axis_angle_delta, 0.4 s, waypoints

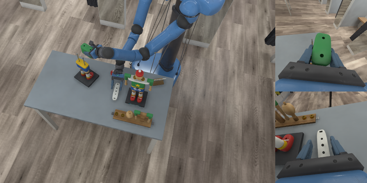R 630 196 56, 55 62 -56, 74 -67 0, 60. L 716 -17 372, 30 -77 -56, -93 -36 0, 54. Base. Camera 1001 926 1637, -28 -35 -89, -84 55 5

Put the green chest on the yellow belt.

right position: 0.0 0.0 0.0
left position: 3.3 -1.5 0.0; rotation: -0.87 -0.50 0.03 0.1; gripper: 4.4
base: 0.0 0.0 0.0
